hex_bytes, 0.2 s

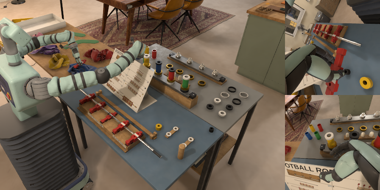R -53 811 1395, -61 62 49, 78 37 50, 49, tips 13 9 104, 18 70 105, 3 70 105. L -461 919 1476, 13 98 12, -49 -5 87, 24, tips 19 -21 105, 17 -56 105, 3 -58 105. Base. Camera 1089, 0 64 77, 100 0 0

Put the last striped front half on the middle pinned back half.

8BD76875274483470A645800800800800800800800800800800800800800800800E3F800800800800800800800800800800800800
